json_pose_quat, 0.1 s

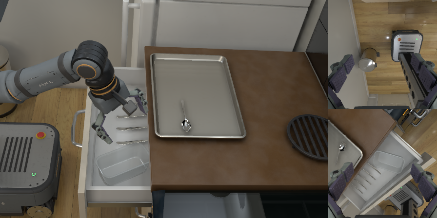R 532 -566 290, 37 4 -93, -74 -59 -32, 106. L 402 336 336, 0 0 -100, 0 -100 0, 106. Camera 503 -1300 1077, 11 71 -70, 99 -6 9
{"right": {"position": [0.532, -0.566, 0.290], "rotation": [0.103, -0.877, 0.442, -0.159], "gripper": 0.106}, "left": {"position": [0.402, 0.336, 0.336], "rotation": [0.001, -1.000, 0.000, 0.000], "gripper": 0.106}}

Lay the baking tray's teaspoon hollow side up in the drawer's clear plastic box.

{"right": {"position": [0.595, -0.545, 0.250], "rotation": [0.126, -0.795, 0.575, -0.145]}, "left": {"position": [0.402, 0.337, 0.335], "rotation": [0.000, -1.000, 0.000, 0.000]}}
